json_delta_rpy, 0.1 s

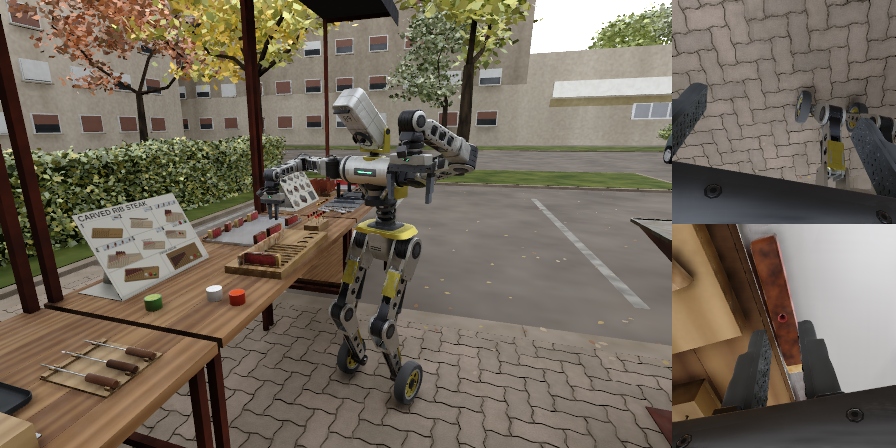R 256 -452 91, 0 0 -100, 35 -94 0, 22. L 465 419 323, 0 0 -100, 0 -100 0, 110. Base. Camera 1381 937 518, -73 -63 -26, -65 76 -1

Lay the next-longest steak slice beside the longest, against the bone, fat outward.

{"right": {"rotation": {"roll": 0.2, "pitch": 0.0, "yaw": 0.0}}}
